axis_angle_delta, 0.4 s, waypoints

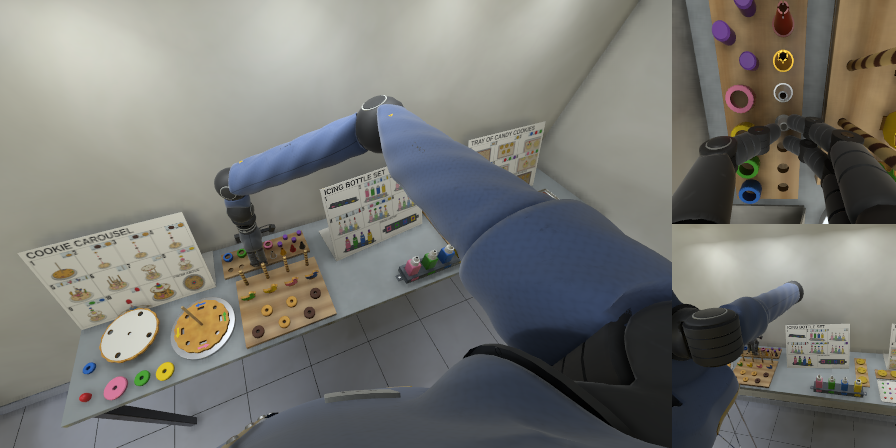R 728 123 39, 0 0 -100, -100 -7 0, 4, tips 0 -16 176, 15 13 178, -15 10 177. Base. Head -15 50. Camera 140 -16 884, 61 -17 -77, -26 -97 0

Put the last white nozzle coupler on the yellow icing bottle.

position: 0.1 0.0 1.8; gripper: 0.1; thumb: 0.0 0.2 0.0; index: 0.0 -0.2 -0.1; middle: 0.0 0.0 0.0
head: 0.1 0.0
